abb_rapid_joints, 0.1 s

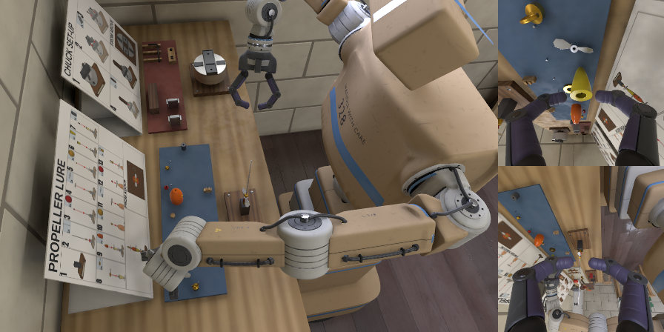R joints 122 48 -88 134 -61 22 25, 316 -130 216, 12 49 -86, -97 25 0, 20, tips 0 -19 130, 0 18 131. L joints 98 6 -126 31 -51 56 -45, 559 146 57, 0 -47 -88, 100 0 0, 40, tips 0 28 130, 0 -28 131. Torso joints 444. Base. Camera 507 486 944, -17 -52 -84, -98 20 8
T_ROB_R: MoveAbsJ [121.8,47.8,-88.0,134.0,-61.0,21.5,24.6], vmax, fine, tool0;
T_ROB_R: g_MoveTo 20.4;
T_ROB_R: Set_thumb [0.0,-18.5,130.4];
T_ROB_R: Set_index [0.0,18.4,130.9];
T_ROB_L: MoveAbsJ [97.6,5.6,-126.0,31.3,-51.2,55.8,-44.5], vmax, fine, tool0;
T_ROB_L: g_MoveTo 39.6;
T_ROB_L: Set_thumb [0.0,28.3,130.0];
T_ROB_L: Set_index [0.0,-28.0,130.6];
Set_torso [444.5];
Set_base [0.0,0.0,0.0];

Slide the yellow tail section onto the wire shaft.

T_ROB_R: g_MoveTo 20.3;
T_ROB_R: Set_thumb [0.0,-18.9,130.4];
T_ROB_L: MoveAbsJ [96.3,5.4,-126.4,30.5,-50.0,55.6,-44.3], vmax, fine, tool0;
T_ROB_L: g_MoveTo 39.8;
T_ROB_L: Set_thumb [0.0,28.7,130.3];
T_ROB_L: Set_index [0.0,-27.6,130.5];
